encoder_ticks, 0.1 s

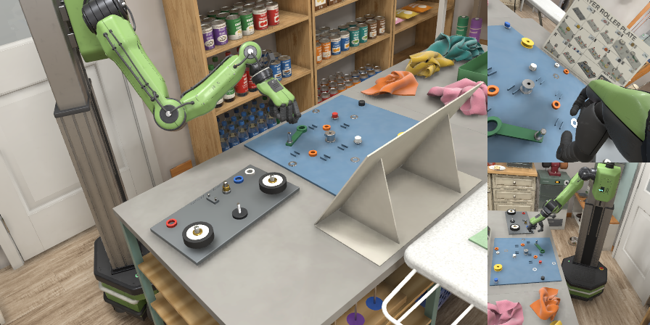R joints 17 32 105 -104 57, 504 -409 99, 0 0 -100, 47 -88 -1, 18, tips 17 24 106, 17 70 108, 6 44 74, -10 40 66. Torso joints 697. Base. Camera 147 -1582 760, 15 83 -54, 96 -25 -12
2246,2410,3244,870,2700,18,17,24,106,17,70,108,6,44,74,-10,40,66,697,0,0,2048

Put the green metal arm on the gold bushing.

2244,2412,3246,870,2702,18,17,24,107,17,70,108,6,44,74,-10,40,66,697,0,0,2090
